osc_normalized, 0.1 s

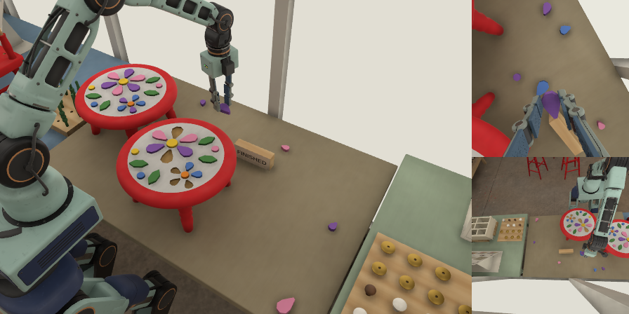R 615 -91 150, 1 -1 -100, 95 -32 2, 31. Base. Camera -166 -657 917, 57 38 -73, 54 -84 -1

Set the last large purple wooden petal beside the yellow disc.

[-0.071, 0.013, 0.124, 0.009, 0.011, -0.136, 1.00, 0.000, 0.000, 0.000]
